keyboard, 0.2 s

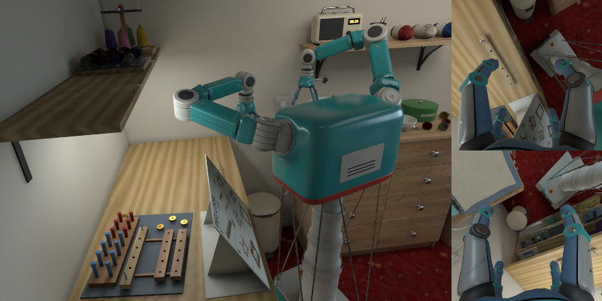R 374 483 1513, 0 100 0, -90 0 -43, 126, tips 0 -73 123, 72 0 123, 0 72 123, -72 0 123. L 65 523 1282, 0 100 0, 90 0 43, 114, tips 0 64 123, 64 0 124, 0 -64 124, -64 0 124. Base. Camera 792, -2 44 90, 100 5 0

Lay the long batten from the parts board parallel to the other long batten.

L> a37 f12 s20 q4 x16 thumb 0 -4 0 index -7 0 0 middle 0 7 0 ring 7 0 0
